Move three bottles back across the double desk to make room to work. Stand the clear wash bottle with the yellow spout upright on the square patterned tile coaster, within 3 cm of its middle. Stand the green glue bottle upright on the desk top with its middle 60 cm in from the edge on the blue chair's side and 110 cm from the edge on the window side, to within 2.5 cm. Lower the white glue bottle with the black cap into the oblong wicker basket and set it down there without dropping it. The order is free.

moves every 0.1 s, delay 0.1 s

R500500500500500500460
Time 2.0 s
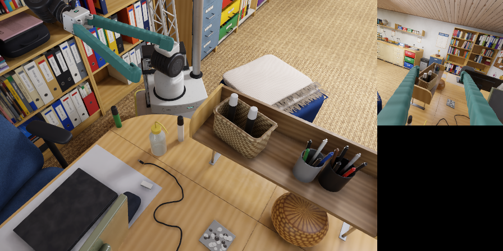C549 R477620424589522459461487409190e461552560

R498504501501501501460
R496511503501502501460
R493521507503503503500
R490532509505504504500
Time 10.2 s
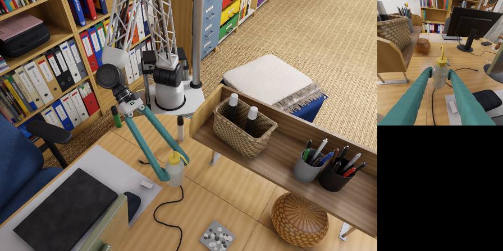C549 R491717379556559442428500431072e462577537

R530500459
R531500460499502499500
R531499460499502499500
R531498460
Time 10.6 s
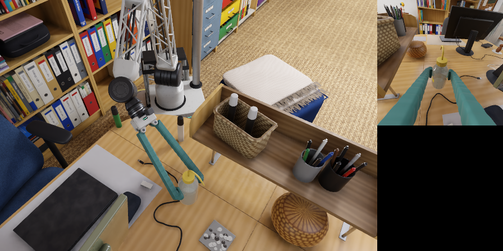C549 R503717363555559441426500432072e463579528

R531498460498502499500
R531499460
R531501460498502499500
R530505462499502499500
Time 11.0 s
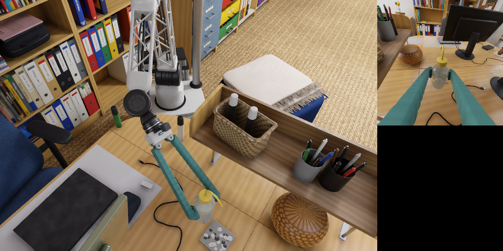C549 R518717343554559439425500434072e469584512

R523516470
R515524480
R507523490
R501519497499501499500
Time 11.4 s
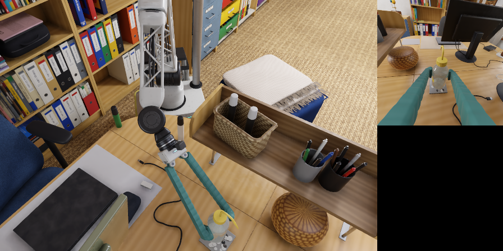C549 R527725331553558438424500435072e471588500

R498514501
R499511501
R499505500
R500502500
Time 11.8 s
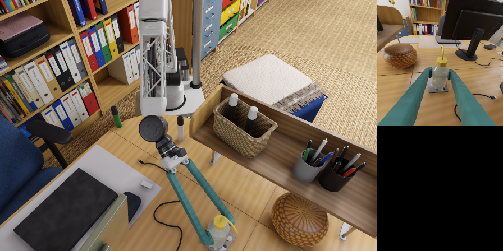C549 R527731331553557437424500436072e471590498

hold
hold
R500500500500500500529
hold
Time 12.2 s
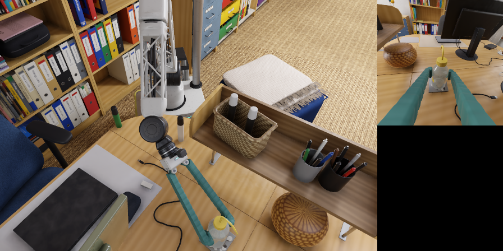C549 R527731331553557437424500436072e471590498

hold
hold
hold
hold
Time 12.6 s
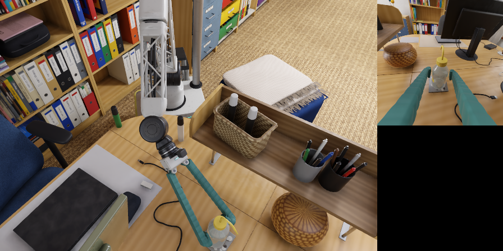C549 R527731331553557437423500436095e471590498

hold
hold
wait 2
R496495505
R491489510
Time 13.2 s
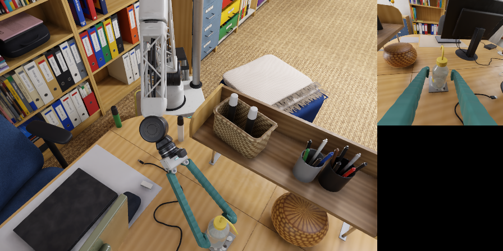C549 R527730332553557437423500436101e471589499

R486480516
R481476521501500500474
R475472526
R469474529
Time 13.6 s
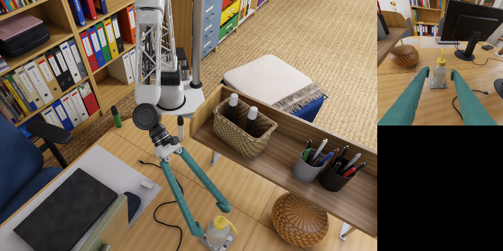C549 R518720341553557437423500436101e468584511

R465477531500499500500
R462482531
R462485532
R461487532
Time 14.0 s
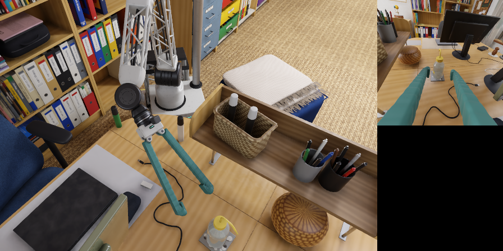C549 R503712355553556437424500435088e464579526

R460487532
R460489533
R461490533502500502500
R461491533
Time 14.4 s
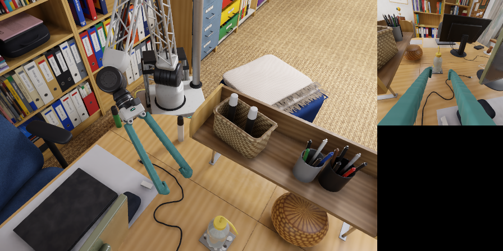C549 R486706370553556437424500436075e461577539

R461491534
R462491535
R463492535502501501500
R463493536
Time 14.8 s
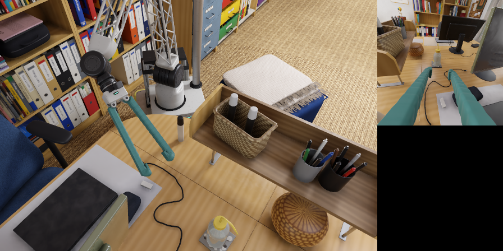C549 R472703383553557437423500436075e461575548

R463494537
R463495537502501502500
R464496538502502501500
R465497539502502501500
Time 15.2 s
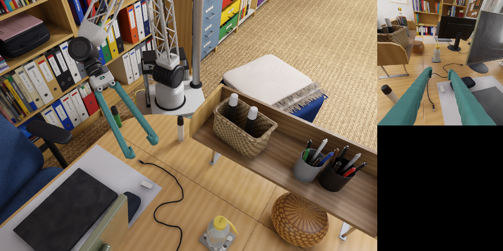C549 R455700402551557436422500438075e464574561

R465499539
R467500541502502502500
R468501541
R469502542502502501500
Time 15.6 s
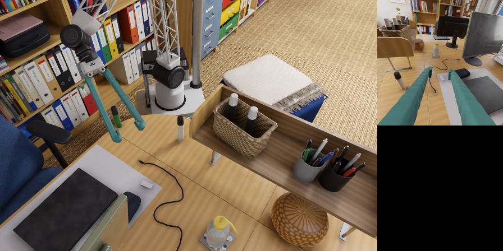C549 R441699420549557434420499440075e467573568

R469504543502503501500
R471505544502503502500
R473506543503503501500
R475507543503503501500
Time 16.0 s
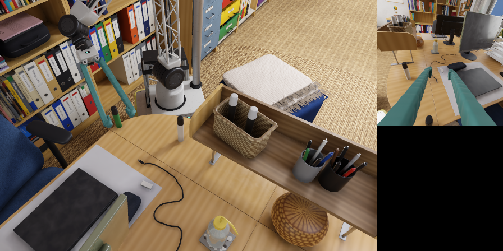C549 R429701439545557431417500445075e472573572

R476509543503503502500
R477511543503503502500
R477513542503503501500
R477516542503503501500
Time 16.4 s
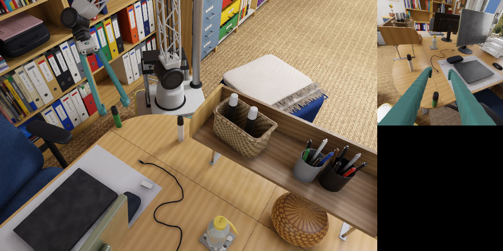C549 R419705458540558429413499450075e476573574

R478520541503503501500
R479523541504503501500
R481524538504503501500
R483525535503502501500
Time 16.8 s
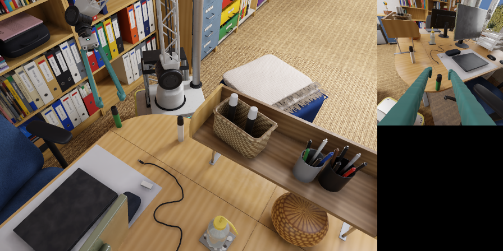C549 R411714476536558427410499455075e472573572

R486523528503502500500
R490518519
R495511511
R497505504
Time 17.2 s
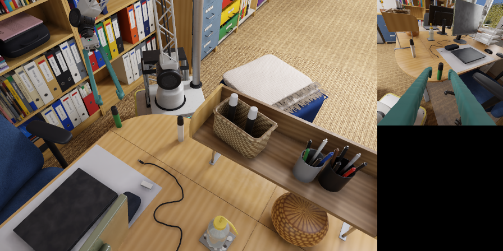C549 R407721485534558426409500458075e465573571

R499501501502500501500
hold
R500500500501500501477
R501503496
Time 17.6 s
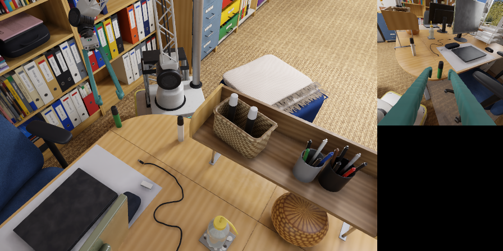C549 R406722485534560428409500458075e467573571

R504507492
R508513485
R511519477
R513521474
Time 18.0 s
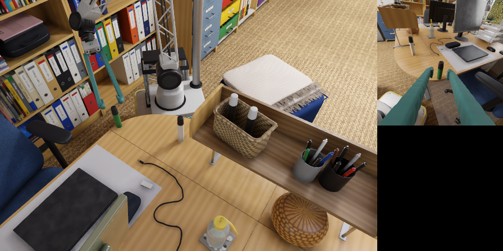C549 R409727478534561428410500457055e464573570

R512520476499501500483
R510516481
R507512486
R504507491
